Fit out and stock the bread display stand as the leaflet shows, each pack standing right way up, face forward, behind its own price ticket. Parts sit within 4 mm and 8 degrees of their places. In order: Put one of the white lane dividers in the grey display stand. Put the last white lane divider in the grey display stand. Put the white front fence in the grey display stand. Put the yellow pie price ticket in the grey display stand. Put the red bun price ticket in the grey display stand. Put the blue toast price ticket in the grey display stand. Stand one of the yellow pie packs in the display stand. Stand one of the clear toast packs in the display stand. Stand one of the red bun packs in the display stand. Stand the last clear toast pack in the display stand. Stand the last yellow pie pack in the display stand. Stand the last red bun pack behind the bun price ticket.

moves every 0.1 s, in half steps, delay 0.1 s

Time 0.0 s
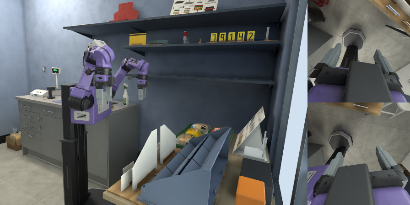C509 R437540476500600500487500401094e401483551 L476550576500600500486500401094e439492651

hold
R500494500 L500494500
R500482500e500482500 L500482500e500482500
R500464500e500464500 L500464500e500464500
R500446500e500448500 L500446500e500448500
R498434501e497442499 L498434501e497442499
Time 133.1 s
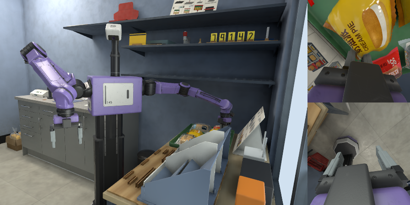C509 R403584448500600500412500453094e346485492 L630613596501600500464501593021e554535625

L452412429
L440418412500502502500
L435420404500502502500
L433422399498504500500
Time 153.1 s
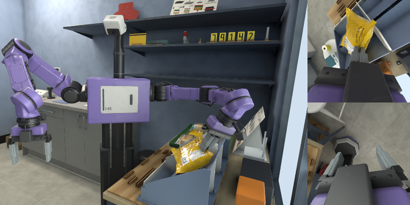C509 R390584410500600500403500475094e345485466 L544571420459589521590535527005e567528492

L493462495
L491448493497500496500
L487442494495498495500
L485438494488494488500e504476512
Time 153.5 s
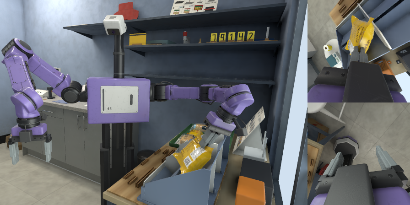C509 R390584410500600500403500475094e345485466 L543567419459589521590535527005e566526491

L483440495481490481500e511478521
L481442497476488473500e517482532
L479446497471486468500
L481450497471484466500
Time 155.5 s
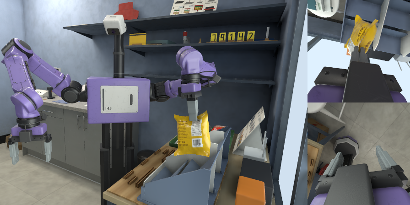C509 R390584410500600500403500475094e345485466 L533543419514599491542503591005e564505497

L497500505502450498500e482480491
L499500504502450500500
L499502504502450500500
L501504504502450500500
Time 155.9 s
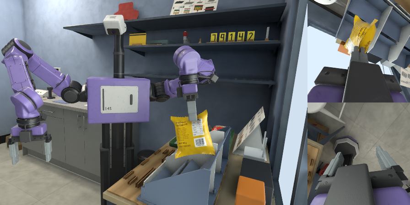C509 R390584410500600500403500475094e345485466 L533543420516599496514502599005e561501496

L500504502502450498500
L502504502502450498500
L502504502502450500500e487486492
L502506502500450500500
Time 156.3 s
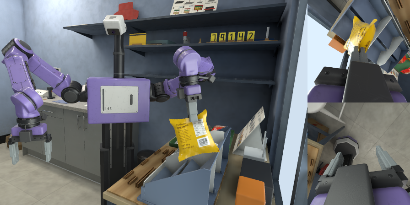C509 R390584410500600500403500475094e345485466 L533544420517598502486500599005e558497495

L504508501500450500500
L506510501500450500500
L506510499500450500500
L506510499500450500500
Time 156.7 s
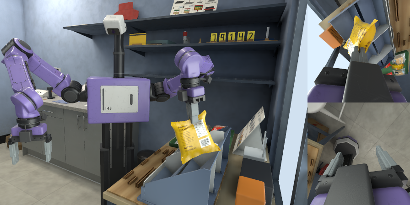C509 R390584410500600500403500475094e345485466 L533545420516599507458500591005e556495494

L506510499500450500500
L506510499500450500500e491496493
L506510499500450500500e493498495
L506510499500450500500
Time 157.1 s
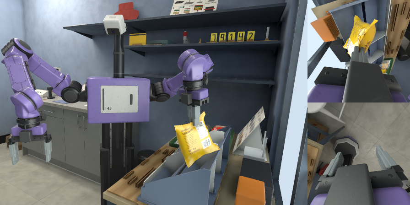C509 R390584410500600500403500475094e345485466 L534547420513599511434500575005e554494493

L506510499500452500500
L504508499500460498500
L504506499500468500500
L502502500500480500500
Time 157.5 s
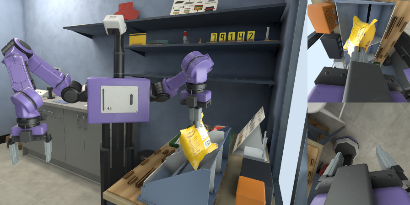C509 R390584410500600500403500475094e345485466 L535549420509598515416500555005e553493492

L502500500
hold
hold
hold
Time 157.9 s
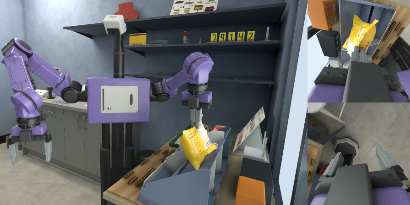C509 R390584410500600500403500475094e345485466 L536549420508598515412500547005e553492492

hold
hold
L500500502
hold
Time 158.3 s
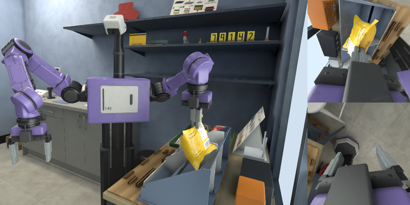C509 R390584410500600500403500475094e345485466 L536549420508598515412500547005e553492492

hold
hold
hold
hold
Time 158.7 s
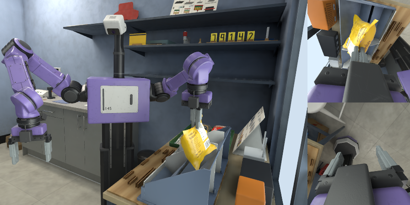C509 R390584410500600500403500475094e345485466 L536549420508598515412500547005e553492492

hold
hold
hold
hold
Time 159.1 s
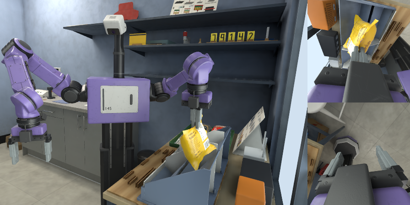C509 R390584410500600500403500475094e345485466 L536549420508598515412500547005e553492492

hold
hold
hold
hold
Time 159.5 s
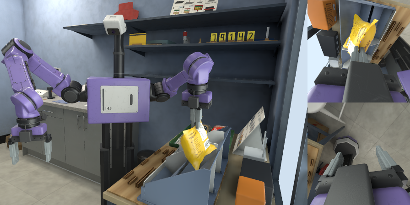C509 R390584410500600500403500475094e345485466 L536549420508598515412500547005e553492492

hold
hold
hold
hold
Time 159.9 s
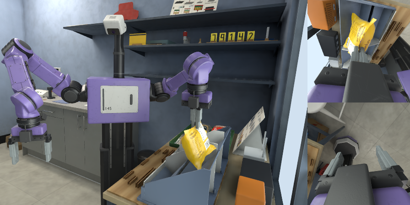C509 R390584410500600500403500475094e345485466 L536549420508598515412500547005e553492492

hold
hold
hold
hold
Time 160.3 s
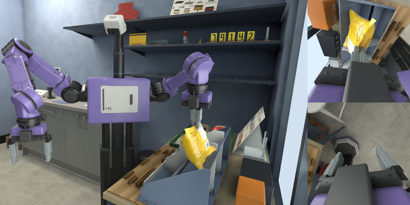C509 R390584410500600500403500475094e345485466 L536549420508598515412500547005e553492492

hold
hold
hold
hold
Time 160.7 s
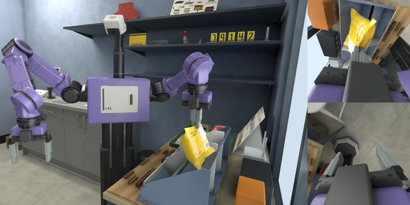C509 R390584410500600500403500475094e345485466 L536549420508598515412500547005e553492492

hold
hold
hold
hold
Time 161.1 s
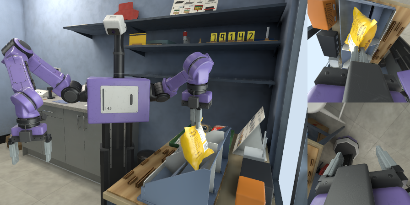C509 R390584410500600500403500475094e345485466 L536549420508598515412500547005e553492492

hold
hold
hold
hold
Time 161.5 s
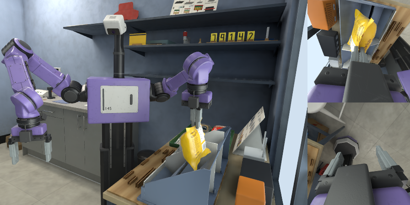C509 R390584410500600500403500475094e345485466 L536549420508598515412500547005e553492492

hold
hold
hold
hold
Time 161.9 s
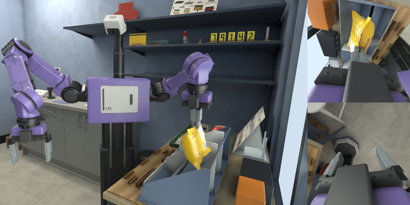C509 R390584410500600500403500475094e345485466 L536549420508598515412500547005e553492492

hold
hold
hold
hold
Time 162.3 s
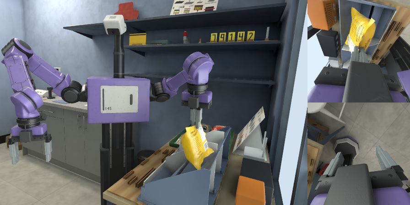C509 R390584410500600500403500475094e345485466 L536549420508598515412500547005e553492492

hold
hold
hold
hold
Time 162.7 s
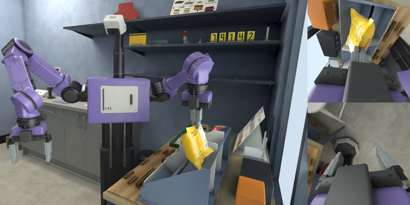C509 R390584410500600500403500475094e345485466 L536549420508598515412500547005e553492492

hold
hold
hold
hold
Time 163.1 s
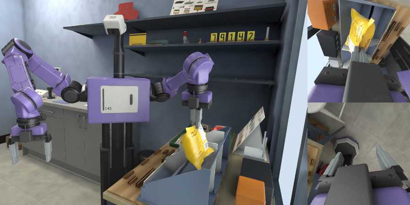C509 R390584410500600500403500475094e345485466 L536549420508598515412500547005e553492492

hold
hold
hold
hold
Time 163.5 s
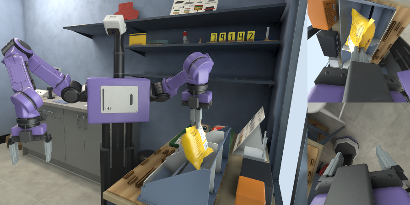C509 R390584410500600500403500475094e345485466 L536549420508598515412500547005e553492492

hold
hold
hold
L492508503497494505500
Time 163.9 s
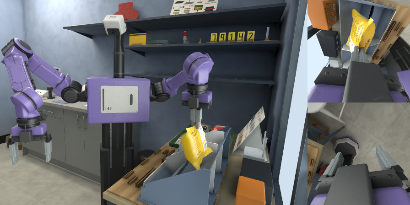C509 R390584410500600500403500475094e345485466 L536549420508598515412500547005e553492492

L484520504491488509500
L477534508484480517500
L471542508481476521500e546528535
L471546508481476523500
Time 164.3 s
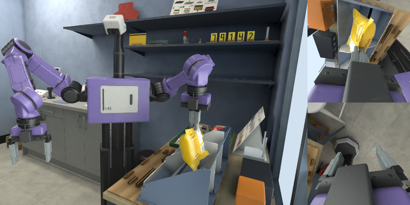C509 R390584410500600500403500475094e345485466 L534552420503599512409498542005e555493494

L475546508484478525500
L484544504487482522500
L494542501493484521500
L506538497499488522500
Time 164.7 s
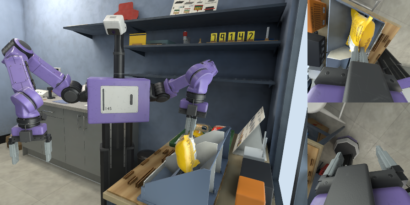C509 R390584410500600500403500475094e345485466 L530560421489599502406489531005e562499500

L517532493504492524500
L529524490508496527500
L538516486510498529500
L544512483512500528500
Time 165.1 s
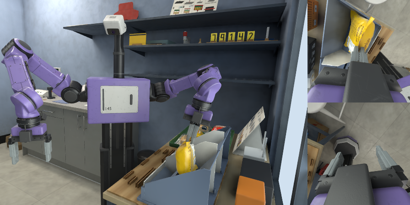C509 R390584410500600500403500475094e345485466 L531565421476597502406476526005e565503500

L548512481514500528500
L548512481514500526500
L548514483514500524500
L548514483512500523500
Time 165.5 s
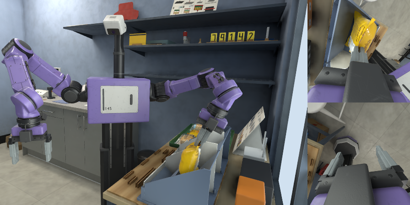C509 R390584410500600500403500475094e345485466 L539567418461591510412459523005e565508496

L548516483512500523500
L544516483509500521500
L538516486509500517500
L525510490506500511500
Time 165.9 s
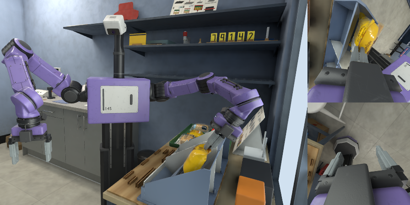C509 R390584410500600500403500475094e345485466 L547569415449584516418447520005e562514488

hold
L504502499
hold
hold
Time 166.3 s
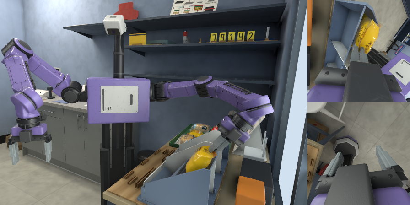C509 R390584410500600500403500475094e345485466 L550571413445581518421442518005e559518484

hold
hold
hold
hold
hold
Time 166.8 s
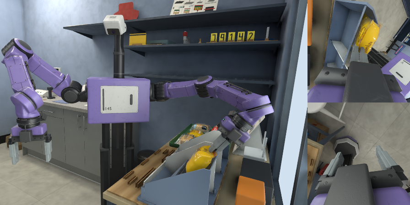C509 R390584410500600500403500475094e345485466 L550571414445581518421442518005e559518484

L500500500
hold
hold
hold
hold
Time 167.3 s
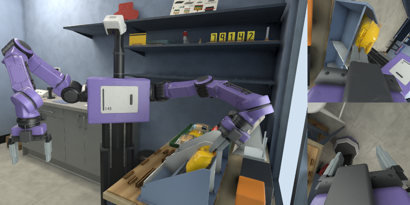C509 R390584410500600500403500475094e345485466 L550571414445581518421442518005e559518484

hold
hold
hold
hold
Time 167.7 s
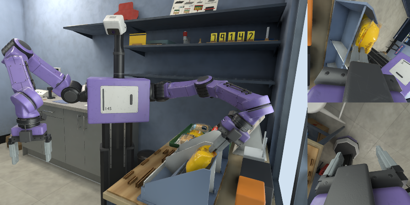C509 R390584410500600500403500475094e345485466 L550571414445581518421442518005e559518484

hold
hold
hold
hold
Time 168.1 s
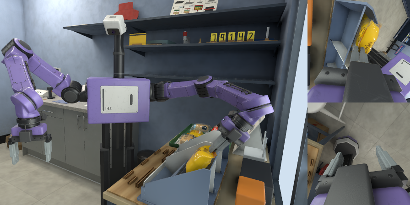C509 R390584410500600500403500475094e345485466 L550571414445581518421442518005e559518484

hold
hold
hold
hold
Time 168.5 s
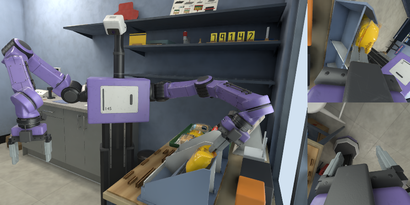C509 R390584410500600500403500475094e345485466 L550571414445581518421442518005e559518484

hold
hold
hold
hold
hold
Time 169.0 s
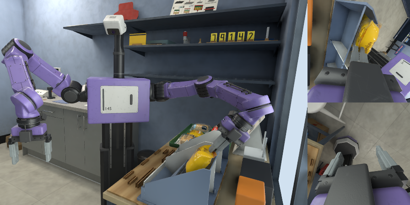C509 R390584410500600500403500475094e345485466 L550571414445581518421442518005e559518484

hold
hold
hold
hold
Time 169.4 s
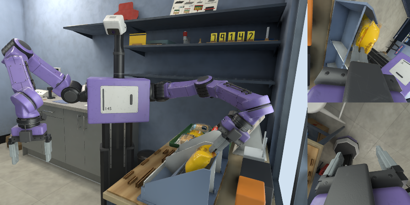C509 R390584410500600500403500475094e345485466 L550571413445581518421442518004e559518484

hold
hold
hold
hold
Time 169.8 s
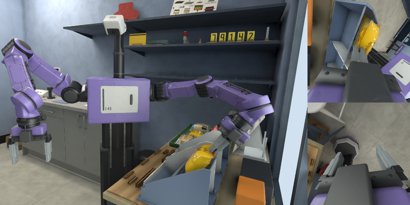C509 R390584410500600500403500475094e345485466 L550571414445581518421442518004e559518484

hold
hold
hold
hold
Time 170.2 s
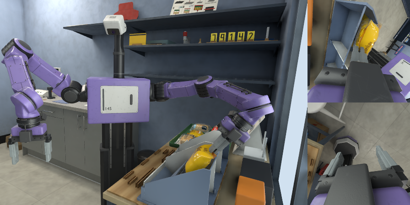C509 R390584410500600500403500475094e345485466 L550571413445581518421442518004e559518484

hold
hold
hold
hold
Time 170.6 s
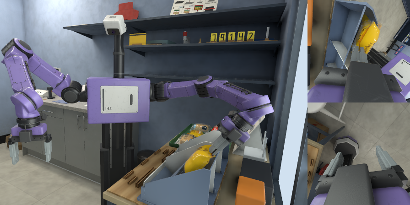C509 R390584410500600500403500475094e345485466 L550571413445581518421442518003e559518484

hold
hold
hold
hold
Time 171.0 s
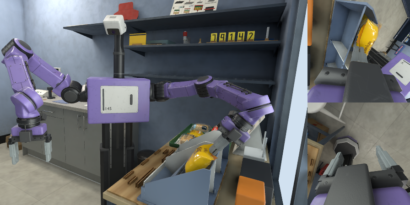C509 R390584410500600500403500475094e345485466 L550571413445581518421442518002e559518484

hold
hold
hold
hold
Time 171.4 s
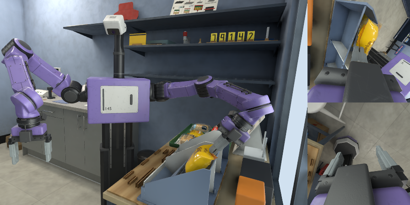C509 R390584410500600500403500475094e345485466 L550571413445581518421442518002e559518484

hold
hold
hold
L500502500500500500534
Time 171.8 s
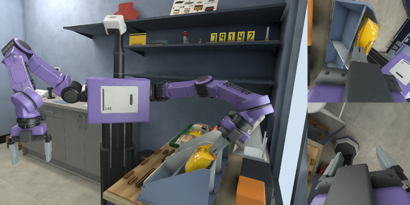C509 R390584410500600500403500475094e345485466 L550571414445581518421442518002e559518484

hold
hold
L498500500
L502492500500500498500
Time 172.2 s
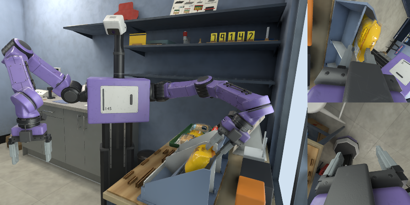C509 R390584410500600500403500475094e345485466 L550571413445581518421442518036e559518484

L510476497498500490500
L517460493496500484500
L521448493493502479500
L522442501490506475540
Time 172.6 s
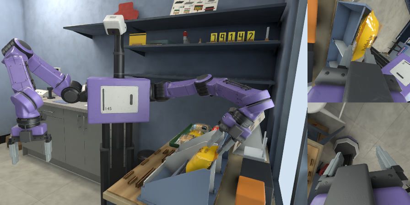C509 R390584410500600500403500475094e345485466 L552567413449584517418446519036e559516484

L519444517488512474540e516458538
L514450536486520472538
L508460553484526474500
L503466562484532474500
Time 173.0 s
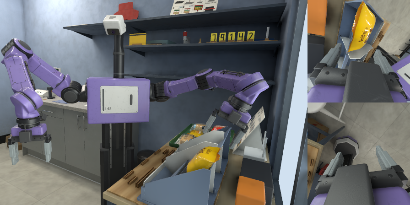C509 R390584410500600500403500475094e345485466 L555558416463592514413461529094e561509490

L500470567484534474500
L500470567484534474500
L498472567484534474500
L498472565484534474500
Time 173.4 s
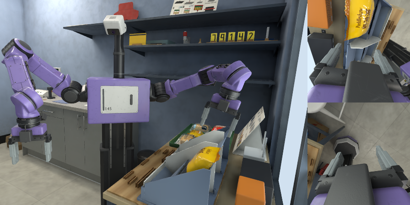C509 R390584410500600500403500475094e345485466 L555553426480598509415478548094e567504503

L500472565484534474500e530508574
L501472561486532476500e524512567
L500478551489526481500e520516554
L500484536494520487500
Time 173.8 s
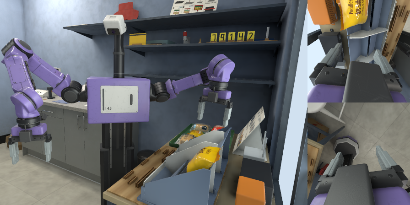C509 R390584410500600500403500475094e345485466 L555549437495600502424495564094e572504516

L499492520497510492500
hold
hold
hold
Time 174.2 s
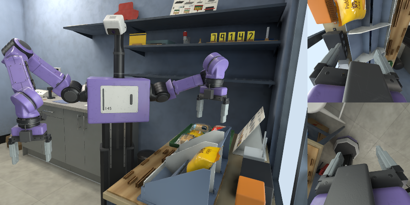C509 R390584410500600500403500475094e345485466 L555547440500600500428500569094e574506521

hold
B494500504
B482500512
B468500518
B456500519
